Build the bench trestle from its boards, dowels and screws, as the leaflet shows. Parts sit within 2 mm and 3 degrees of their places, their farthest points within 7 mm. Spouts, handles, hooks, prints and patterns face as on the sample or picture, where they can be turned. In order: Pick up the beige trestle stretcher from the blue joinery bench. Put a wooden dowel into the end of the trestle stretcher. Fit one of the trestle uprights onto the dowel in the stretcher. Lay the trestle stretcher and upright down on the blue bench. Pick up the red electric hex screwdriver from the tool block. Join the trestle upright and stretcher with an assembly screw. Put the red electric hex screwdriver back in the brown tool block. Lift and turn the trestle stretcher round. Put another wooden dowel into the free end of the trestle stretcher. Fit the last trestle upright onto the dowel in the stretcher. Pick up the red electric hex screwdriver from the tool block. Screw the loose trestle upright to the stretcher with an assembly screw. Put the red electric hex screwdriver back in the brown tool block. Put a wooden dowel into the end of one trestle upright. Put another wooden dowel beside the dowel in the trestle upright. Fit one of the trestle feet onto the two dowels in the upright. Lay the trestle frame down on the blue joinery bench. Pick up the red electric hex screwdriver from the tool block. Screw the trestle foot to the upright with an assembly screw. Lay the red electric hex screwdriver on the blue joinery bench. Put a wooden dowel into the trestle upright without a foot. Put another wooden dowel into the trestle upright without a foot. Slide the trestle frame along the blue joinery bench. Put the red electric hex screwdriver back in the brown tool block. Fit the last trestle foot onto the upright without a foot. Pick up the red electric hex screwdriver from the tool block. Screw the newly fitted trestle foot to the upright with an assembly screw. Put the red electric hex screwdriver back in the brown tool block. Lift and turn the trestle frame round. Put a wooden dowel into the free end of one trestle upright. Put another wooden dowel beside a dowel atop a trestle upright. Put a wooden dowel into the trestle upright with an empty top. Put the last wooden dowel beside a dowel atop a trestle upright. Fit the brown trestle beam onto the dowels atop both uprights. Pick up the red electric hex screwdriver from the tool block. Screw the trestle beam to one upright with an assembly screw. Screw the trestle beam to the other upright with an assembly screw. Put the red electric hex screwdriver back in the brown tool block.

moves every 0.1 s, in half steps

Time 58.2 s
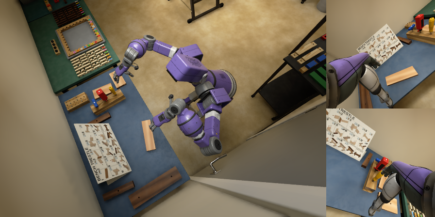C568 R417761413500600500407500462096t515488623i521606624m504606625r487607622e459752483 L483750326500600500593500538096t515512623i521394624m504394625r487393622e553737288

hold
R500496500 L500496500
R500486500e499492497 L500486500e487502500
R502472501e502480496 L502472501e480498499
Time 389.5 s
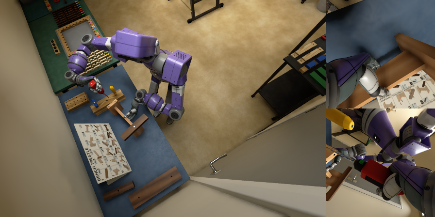C568 R381742379553503416584489553002t514536622i521558624m505550622r488552621e355735474 L415804352430501428499400501063t515491624i521413626m504413625r487413621e509785356

R457582525503500520500
R470580518503500515500
R486564509502500510500
R496546503
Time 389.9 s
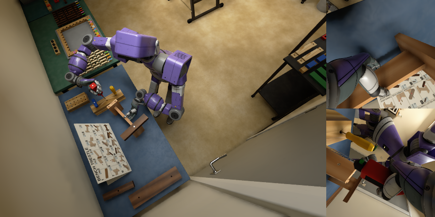C568 R374759383553510415585498553002t514536622i521558624m505550622r488552621e356738475 L415804351430501428499400501063t515491624i521413626m504413625r487413621e509785356

R500524500
hold
hold
hold
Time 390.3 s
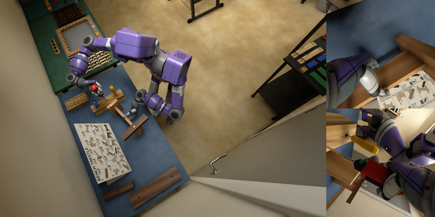C568 R374762383553510415585498553002t514536622i521558624m505550622r488552621e356740474 L415804351430501428499400501063t515491624i521413626m504413625r487413621e509785356

R506508501503500504500
R509518500504500505500
R506522501504500505500
R504520502
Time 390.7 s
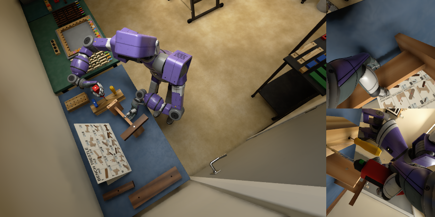C568 R375766383552513416585499553002t514536622i521558624m505550622r488552621e356740474 L415804351430501428499400501063t515491624i521413626m504413625r487413621e509785356

R502512501
hold
hold
hold
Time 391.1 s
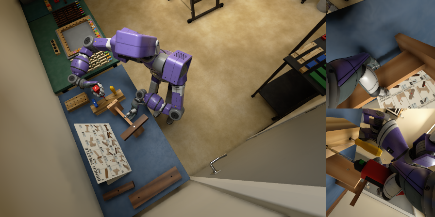C568 R375766383552514416585499553002t513536622i521558624m505550622r488552621e356740474 L415804352430501428499400501063t515491624i521413626m504413625r487413621e509785356

hold
hold
hold
R499522502 Lt504446482m500519496r501509500
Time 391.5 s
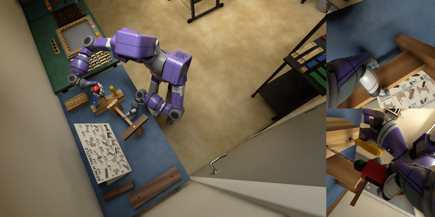C568 R375766383552514416585499553002t512536621i521558624m505550622r488552621e356740474 L415804352430501428499400501063t515491624i521413626m504413625r487413621e509785356

R499540502t502509498i499490497
R501558503t505510498i500491498r500499500
R499570502
R498566504
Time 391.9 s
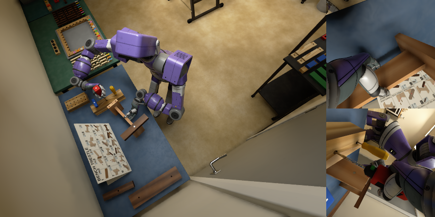C568 R375774383552515416585499553004t510535622i520559625m505550622r488552621e357744473 L415804352430501428499400501063t515491624i521413626m504413625r488413622e509785356

R498558504497500496500t505508498i500493498
R498542504t501503499i500497499r500499500
Rt500499500i499500500r500501500
Rt500499500i500501500m500502500
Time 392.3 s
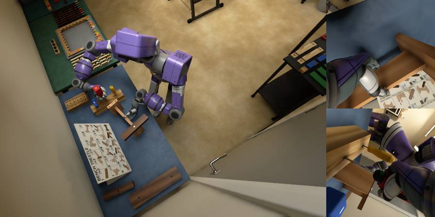C568 R375779383552514416585499553007t508533622i520560625m505550622r488553621e358748472 L415804352430501428498400501063t515491624i521413626m504413625r488413622e509785356

R499512502496500498500t501499500i500501500m500503500r500502500
Rt501498500i500501499m500504500r500503500
Rt502494501i500505500m500508501r500506500
Rt504486502i501513500m500518502r500513500
